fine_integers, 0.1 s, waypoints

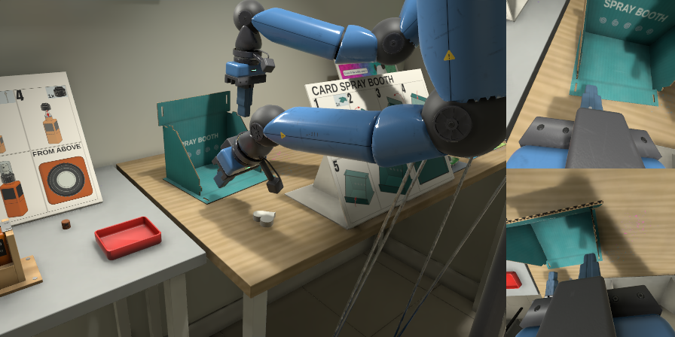R 536 72 162, 6 1 -100, 4 -100 -1, 0. L 436 223 49, 69 -2 -73, 1 -100 4, 0. Base. Camera -185 698 410, 68 -62 -39, -67 -74 2
53597,7199,16166,-31316,-563,-987,0,43607,22334,4913,28921,323,11474,0,0,0,0

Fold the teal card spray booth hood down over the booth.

57391,12118,20875,-31307,-519,-1768,10,41275,16547,3853,28525,-148,9668,47,-7,-3,-4
